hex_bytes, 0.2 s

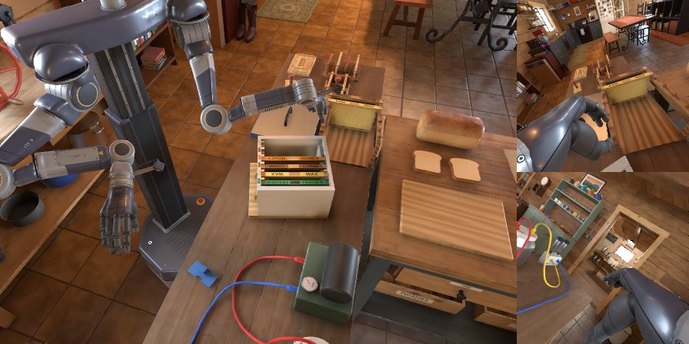R -347 772 439, 8 82 -57, 12 -57 -81, 96, tips 15 -12 123, 21 106 124, 4 106 125, -13 107 122, -28 104 102. L 239 822 997, 34 94 -2, -12 2 -99, 28, tips 14 -25 124, 24 -69 126, 6 -68 126, -10 -40 65, -21 -39 59. Base. Camera 1065, -1 76 65, 100 1 0

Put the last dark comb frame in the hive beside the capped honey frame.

8008008008008008000008008008008008008008008008008008008008008008009535B088D7E580A85DB4D800800800800800800800800800800800800800800800800800800
